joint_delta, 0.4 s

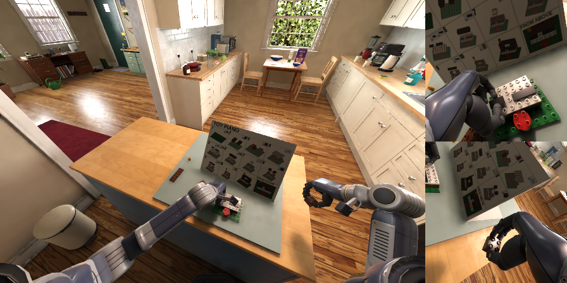R joints 95 31 -56 109 55 -94 -34, 379 -396 1014, 0 1 -100, 95 30 0, 25, tips 15 27 124, 24 66 126, 6 67 125, -10 43 56, -22 42 51. L joints 24 28 -77 96 12 -66 44, 438 -54 912, -7 -18 -98, -95 32 1, 4, tips 18 -33 107, 18 -59 109, 6 -45 64, -10 -43 57, -22 -42 52. Torso joints 685. Base. Camera 117 -3 1554, 75 -1 -66, -1 -100 0

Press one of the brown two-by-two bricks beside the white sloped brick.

R500499498502495501500485t505541481i497477492m499480491r500500500l500500500 L505497498501499503497496t499498498i501504498m500501501r500501502l501501502 B500500500
